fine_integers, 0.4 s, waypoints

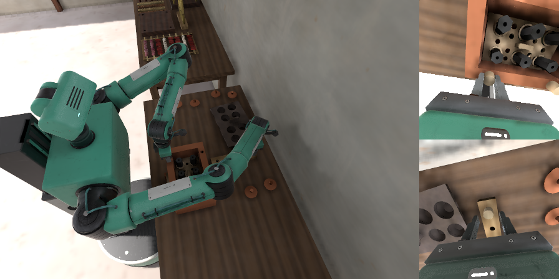R 733 29 810, 0 0 -100, -1 -100 0, 48. L 304 29 909, 0 -1 -100, 0 -100 1, 24. Base. Camera 373 -503 1788, 13 55 -83, 97 -24 0
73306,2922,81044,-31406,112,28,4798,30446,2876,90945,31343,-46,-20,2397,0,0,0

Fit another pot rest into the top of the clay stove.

73162,3083,78460,-31440,157,26,4798,30438,2865,90943,31388,-57,-94,1299,54,-15,-5
